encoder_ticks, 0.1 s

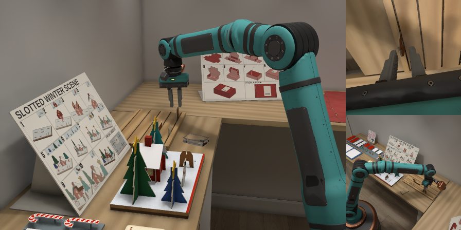R joints 29 18 85 -3 80 47, 723 -381 86, -7 -2 -100, 97 25 -7, 22. Base. Camera 104 933 548, 41 -85 -33, -90 -43 0
2379,2253,3013,2014,2958,2585,22,0,0,2048

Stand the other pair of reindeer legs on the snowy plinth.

2380,2257,3043,2013,2926,2586,22,0,0,2048
